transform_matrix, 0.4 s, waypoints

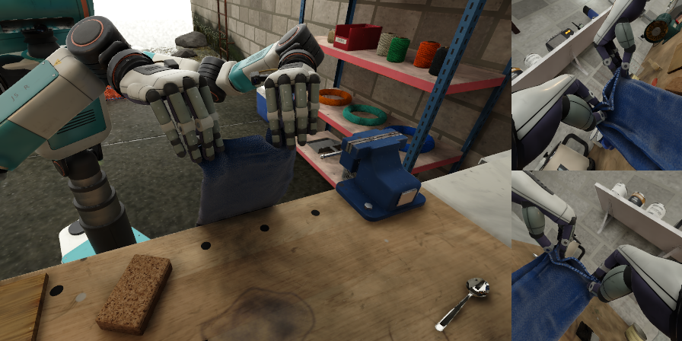R 703 -94 387, 61 -7 -79, 79 -9 61, 0, tips 17 39 123, 21 54 121, 4 51 124, -12 48 120, -28 50 106. L 762 -6 376, 38 -54 -75, -14 77 -63, 0, tips 18 -40 123, 22 -54 121, 3 -48 124, -13 -47 119, -28 -50 106. Camera 914 -318 566, -44 69 -58, 84 55 2
right matrix: 0.113 0.787 0.607 0.703 0.994 -0.086 -0.073 -0.094 -0.005 0.611 -0.792 0.387; gripper: 0.000; thumb: 0.017 0.039 0.123; index: 0.021 0.054 0.121; middle: 0.004 0.051 0.124; ring: -0.012 0.048 0.120; little: -0.028 0.050 0.106
left matrix: -0.915 -0.137 0.380 0.762 -0.341 0.767 -0.544 -0.006 -0.217 -0.627 -0.748 0.376; gripper: 0.000; thumb: 0.018 -0.040 0.123; index: 0.022 -0.054 0.121; middle: 0.003 -0.048 0.124; ring: -0.013 -0.047 0.119; little: -0.028 -0.050 0.106

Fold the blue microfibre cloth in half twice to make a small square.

right matrix: 0.122 0.775 0.620 0.681 0.993 -0.096 -0.075 -0.086 0.001 0.625 -0.781 0.390; thumb: 0.022 0.078 0.098; index: 0.019 0.031 0.110; middle: 0.005 0.039 0.117
left matrix: -0.901 -0.346 0.262 0.744 -0.433 0.678 -0.594 0.005 0.028 -0.649 -0.760 0.380; thumb: 0.021 -0.079 0.098; index: 0.018 -0.030 0.109; middle: 0.006 -0.035 0.116; ring: -0.013 -0.048 0.119; little: -0.028 -0.049 0.107
